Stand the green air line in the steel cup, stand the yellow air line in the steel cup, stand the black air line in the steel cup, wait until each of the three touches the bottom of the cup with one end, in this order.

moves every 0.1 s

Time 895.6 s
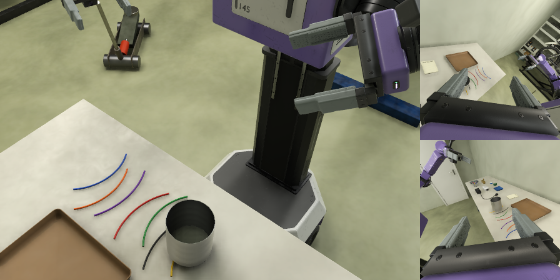C548 R448616439549526417414501449094e440620564 L530590359409538514502469595094e643608390

L500500500500500500497
L498504499500499498500
L495510497500497496493
L491519495501494492500
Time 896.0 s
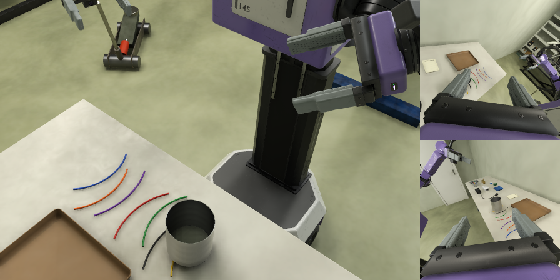C548 R448616439549526417414501449094e440620564 L529591359409540512499469595084e643608390

L487528492501491488492
L484536490502489485500
L481542489502487483491
L480546488502486481500
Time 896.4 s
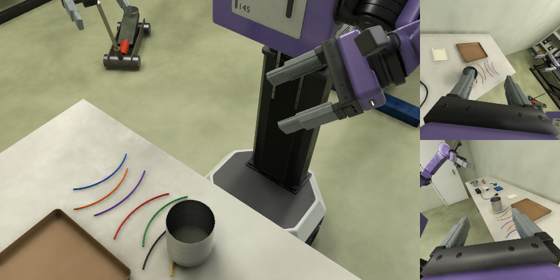C548 R448616439549526417414501449094e440620564 L524603356416554503483468593067e641605388

L480547487501485480492
L480549487501485480500
L480550488501484480491
L480551488502484480500
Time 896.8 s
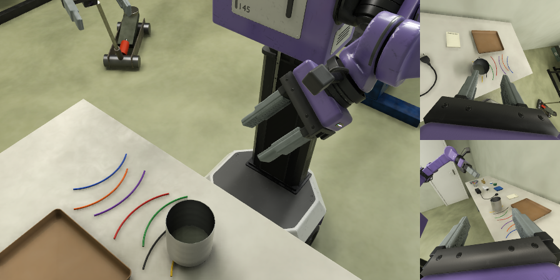C548 R448616439549526417414501449094e440620564 L517618352430571492462473588050e634598384

L480552488502484480491
L480554488502485480500
L480556487502485480492
L479559487501485480500
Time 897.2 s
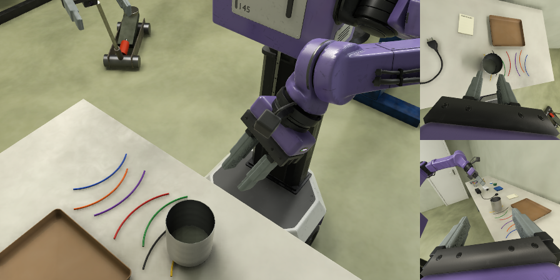C548 R448616439549526417414501449094e440620564 L511635348449585484443481580033e622590379

L479561487501486481497
L480559488501488484500
L483553490501490488500
L487542492500493492500
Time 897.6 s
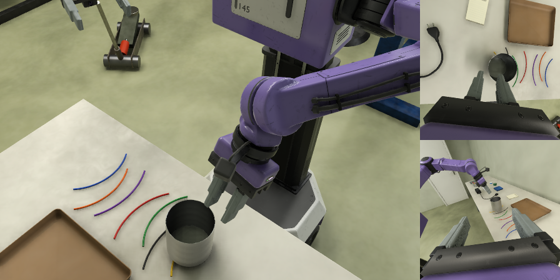C548 R448616438549526417414501449094e440620564 L504653344467592480431491571030e604586375

L491531494500496495500
L494520496
hold
hold
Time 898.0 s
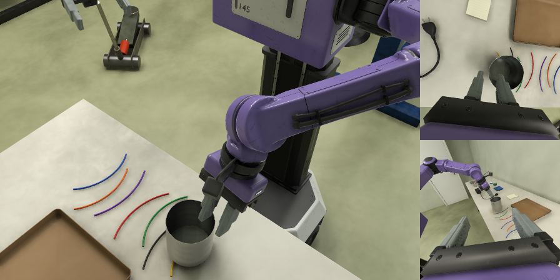C548 R448616438549526417414501449094e440620564 L502660343471593479429493570030e598587373

hold
hold
L497508497
L494517495
L491526493
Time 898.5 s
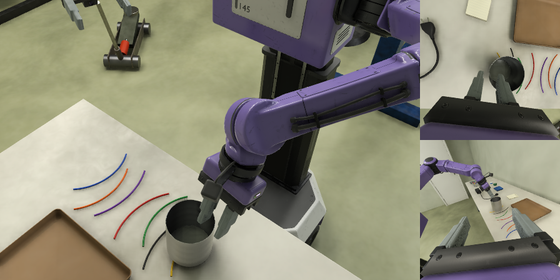C548 R448616439549526417414501449094e440620564 L502662342470593479429493570030e596588373

L491529493
L492526493
L494520495
L496513497
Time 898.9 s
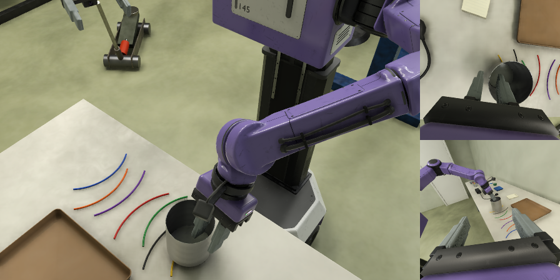C548 R448616438549526417414501449094e440620564 L499670340471593479429493570030e592592372

L498508498
hold
hold
hold
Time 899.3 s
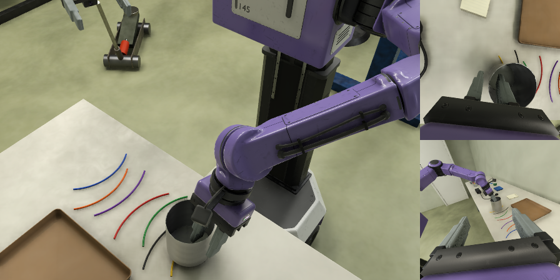C548 R448616438549526417414501449094e440620564 L498672340470593479429493570030e591593371

L500500500500500500470
hold
hold
L500501500
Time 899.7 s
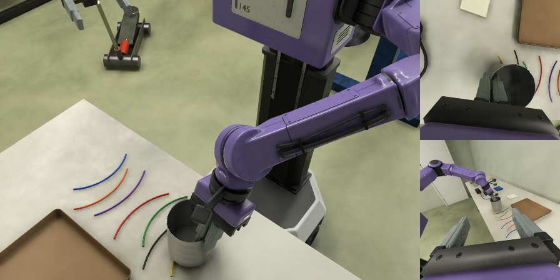C548 R448616439549525417414501449094e440620564 L498672340470593479429493570008e591593371

hold
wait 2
L501496500
L502490498499500499500
L505484492498500497500
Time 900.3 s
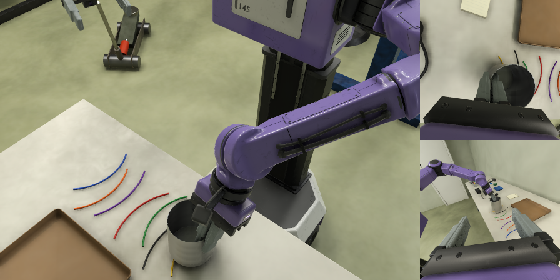C548 R448616438549526417414501449094e440620564 L499671339471593479429493570008e591592372

L509480485498500496500
L512487480498500496500
L513497478498500497500
L510506483498500498500
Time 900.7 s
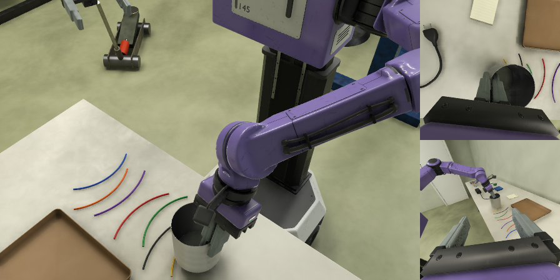C548 R448616439549525417414501449094e440620564 L501667334475594477429498570008e592591372

L507511489
L503509495499500499500
hold
hold
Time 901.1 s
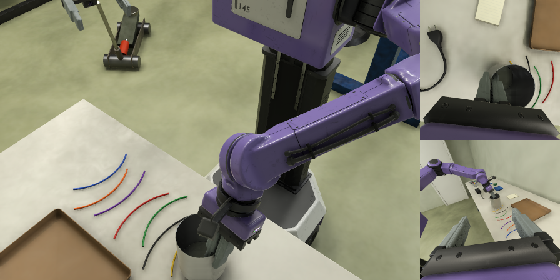C548 R448616438549526417414501449094e440620564 L503670331476594475429500570008e591592372

hold
hold
L500501500
L500503500
L500504501
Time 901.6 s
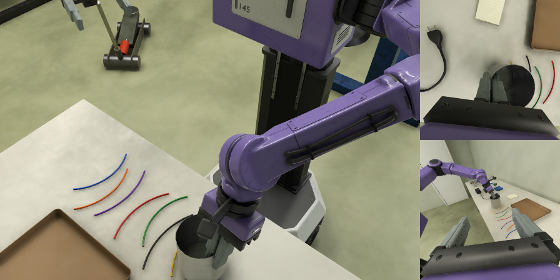C548 R448616438549526417414501449094e440620564 L503671331476594475429500570008e591592372

L500504501
hold
L501502500500500500516
hold
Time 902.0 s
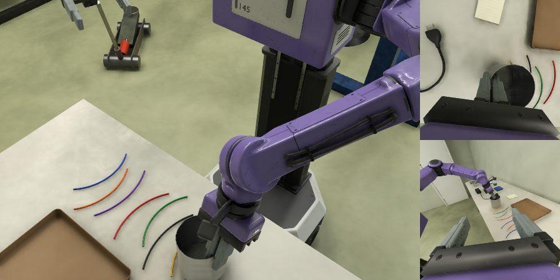C548 R448616439549526417414501449094e440620564 L503672331476594475429500570017e591592372

hold
L500501500
hold
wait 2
L502490503
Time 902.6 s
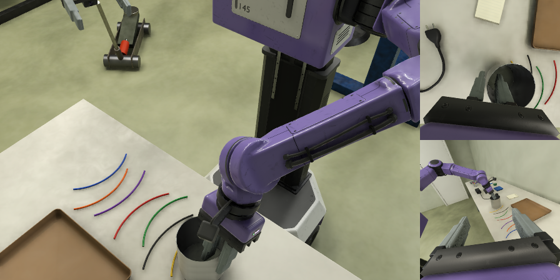C548 R448616439549526417414501449094e440620564 L503672331476594475429500570024e591593371

L505480506
L507466512500501500500
L508458521501503500500
L502457534501507500500
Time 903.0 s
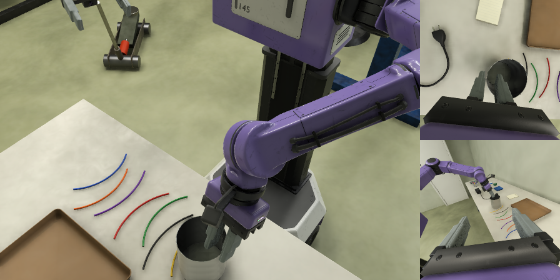C548 R448616438549526417414501449094e440620564 L505664334476594475429500571024e595589373

L493463547501511499500
L482475557501514499500
L473487562501516499500
L467500564501516499500
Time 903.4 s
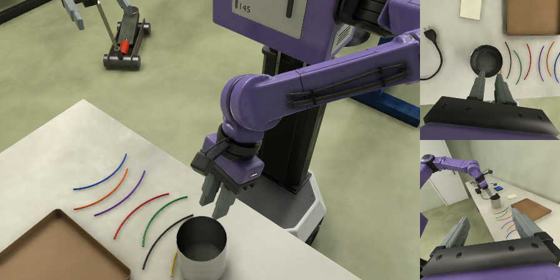C548 R448616439549526417414501449094e440620564 L501654350473594479439500579024e596583375

L464511562500515499496
L463524556500514499500
L464536549501513500495
L468547537501512500500
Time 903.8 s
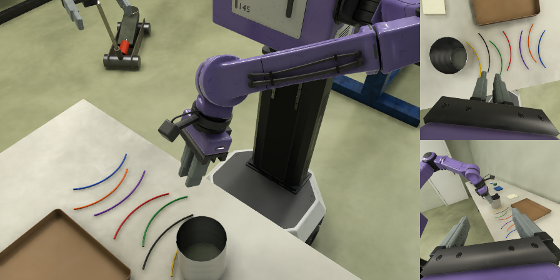C548 R448616439549526417414501449094e440620564 L490660368472595484452501588017e585583375

L473556526501509500500
L481556515501507500500
L488551508
L494540503
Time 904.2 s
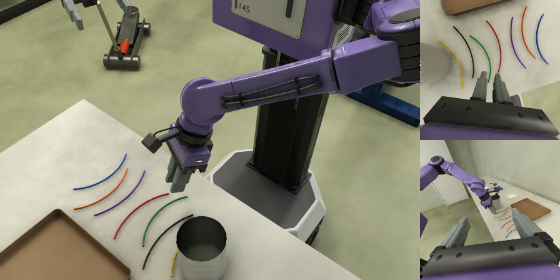C548 R448616438549526417414501449094e440620564 L482677375471595487460500592017e575590374

L498529502500501501500
L500517500
hold
hold
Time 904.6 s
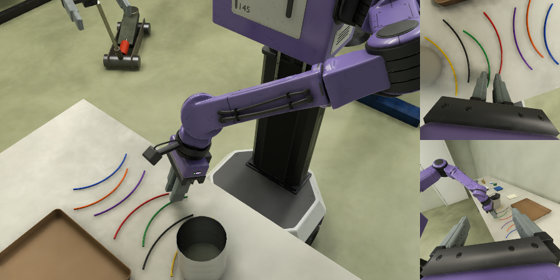C548 R448616439549526417414501449094e440620564 L482684376470595488461500592017e573594374

hold
hold
hold
L500502500
L500505500
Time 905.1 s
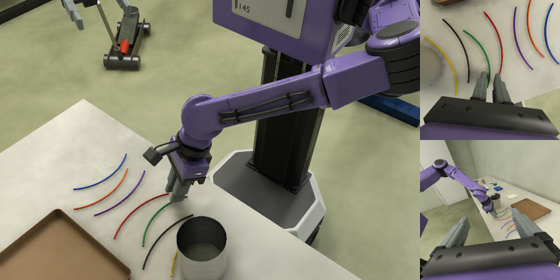C548 R448616439549526417414501449094e440620564 L482684375470595488461500592017e573594374

L500507499
L500508499500501500500
L501508499
L501508500
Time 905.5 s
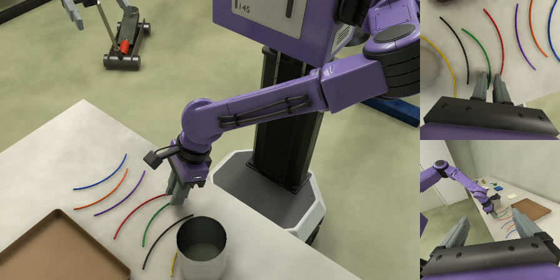C548 R448616439549526417414501449094e440620564 L482687375470595488462500592017e572596373

L501508500
L500508500
L500507500
L500507500
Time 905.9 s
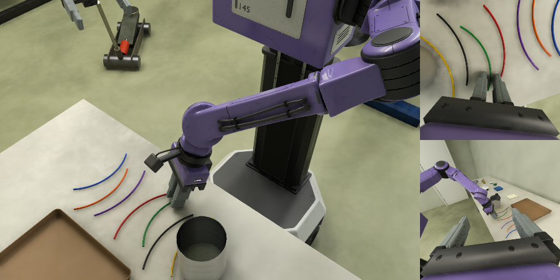C548 R448616439549526417414501449094e440620564 L482689375470595488462500592017e572597373

L500509500
L500500500
hold
hold
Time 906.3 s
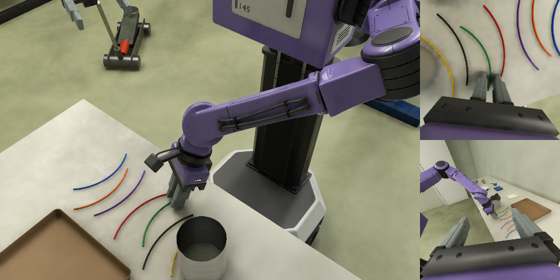C548 R448616439549526417414501449094e440620564 L482689375470595488462500592017e572597373

hold
hold
hold
hold
L500500500500500500482
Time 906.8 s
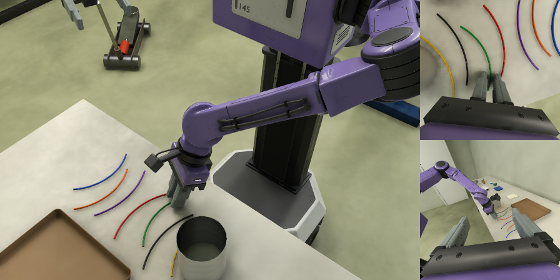C548 R448616439549526417414501449094e440620564 L482689375470595488462500592017e572597373

hold
hold
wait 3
L501490500499501499507
L503479501499502498500
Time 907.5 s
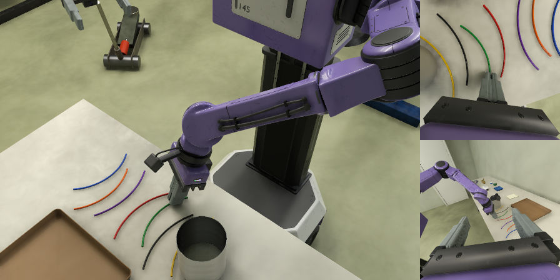C548 R448616438549526417414501449094e440620564 L482688375470595488462500592002e572596373

L505463501497504497500
L507452501497507496507
L509442499495509494500
L510435497494511492500
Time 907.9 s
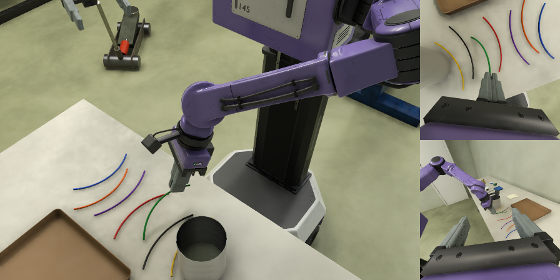C548 R448616439549525417414501449094e440620564 L484675375473595486468505595003e575589375

L511432493493514490500
L512431490492516489500
L513435486491517488500
L514440482490518487500
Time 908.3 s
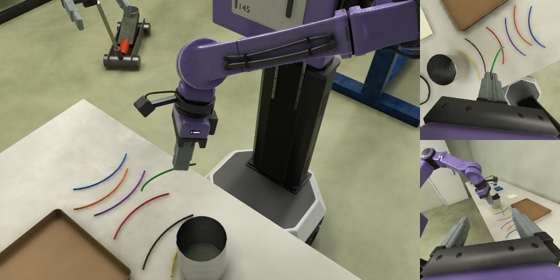C548 R448616439549525417414501449094e440620564 L487654372480596481484516597003e579578379

L513447479490519487500
L513454476490519487500
L512460474489519487500
L512466473489519487500
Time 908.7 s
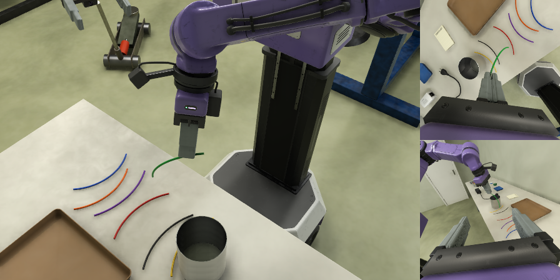C548 R448616439549525417414501449094e440620564 L491639365489596474507527596003e580570384

L511470472489519487500
L511474471489518487500
L511476470489518487500
L512479469489518486500
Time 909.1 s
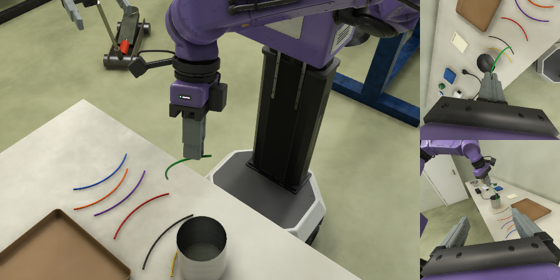C548 R448616439549526417414501449094e440620564 L495630356496593464531536588003e580566387

L511482469489519487500
L512486469490519487500
L511490469490519487500
L511495469490518487500
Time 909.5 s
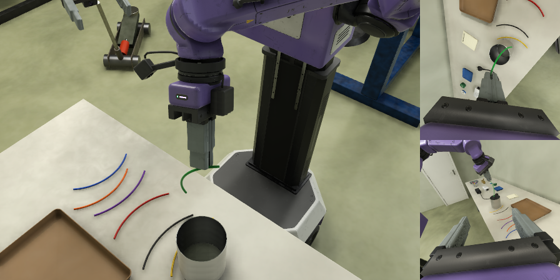C548 R448616439549525417414501449094e440620564 L498625347500589454553539575003e580564389

L510503472491516489500
L508510476492513491500
L506515483494510494500
L503516490
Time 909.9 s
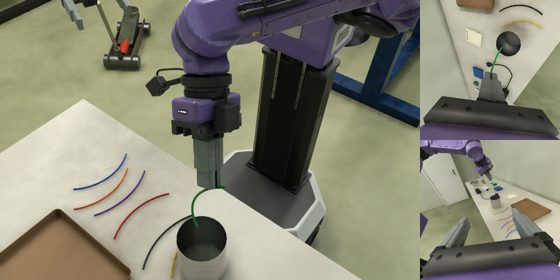C548 R448616439549526417414501449094e440620564 L501627339502584446568538562003e580564388

L501512496498503498500
hold
L500503500
hold
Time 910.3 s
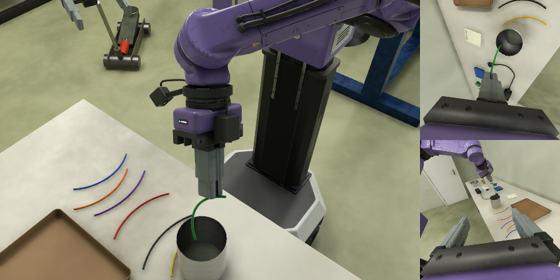C548 R448616439549526417414501449094e440620564 L501630338502583445571538560003e580565388

hold
hold
hold
hold
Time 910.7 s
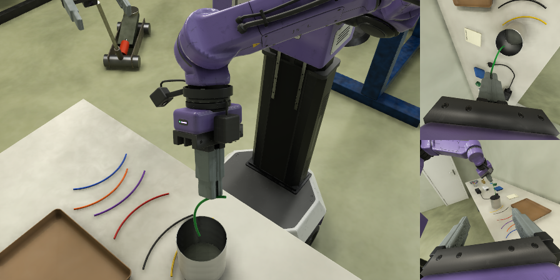C548 R448616438549526417414501449094e440620564 L501630337502583445571538560003e580565388

hold
hold
hold
L501507500
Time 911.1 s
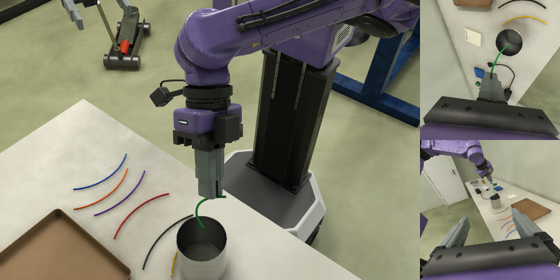C548 R448616439549526417414501449094e440620564 L501630338502583445571538560003e580565388

L501516501
L501528500
L500537498
L499545497
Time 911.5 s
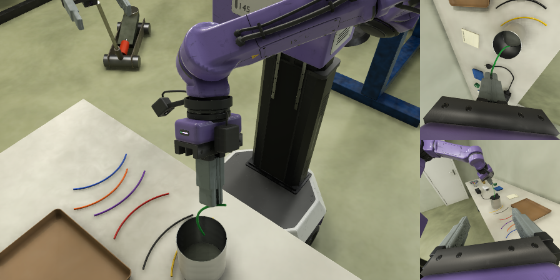C548 R448616439549526417414501449094e440620564 L502637337502583445571538560003e579567386

L498550496
L498548496
L498542497
L499532498
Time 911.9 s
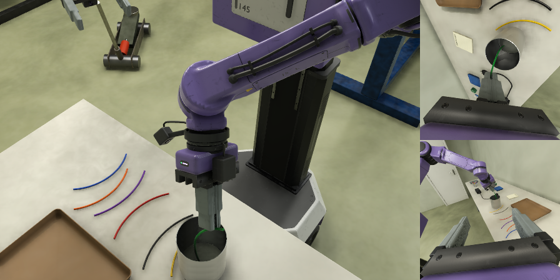C548 R448616438549526417414501449094e440620564 L501652336502583445571538560003e575573382

L500523499
L500515500
L500509500500500500519
hold
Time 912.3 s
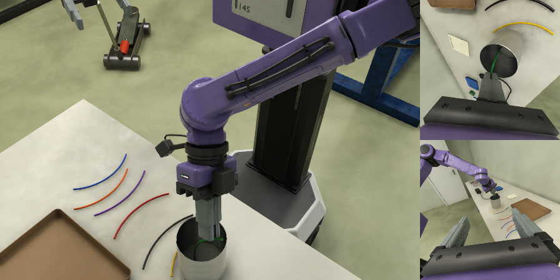C548 R448616439549526417414501449094e440620564 L501658336502583445571538560005e574576381

hold
hold
hold
hold
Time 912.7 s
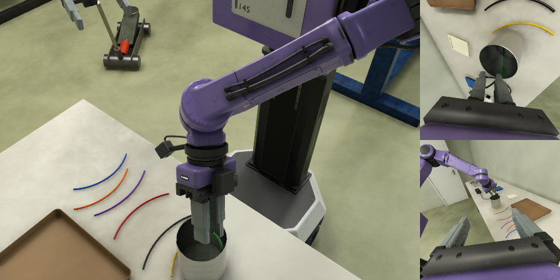C548 R448616439549526417414501449094e440620564 L501658336502583445571538560022e574576381

hold
hold
hold
hold
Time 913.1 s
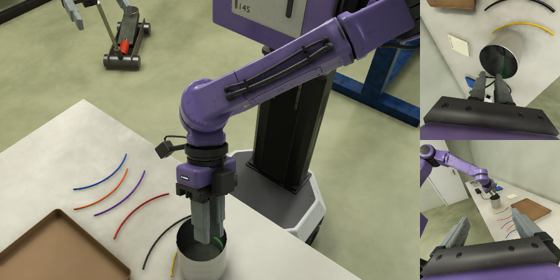C548 R448616439549526417414501449094e440620564 L501658336502583445571538560022e574576381

hold
L500491503501498502500
L500481505502496504500
L501469510504493507500
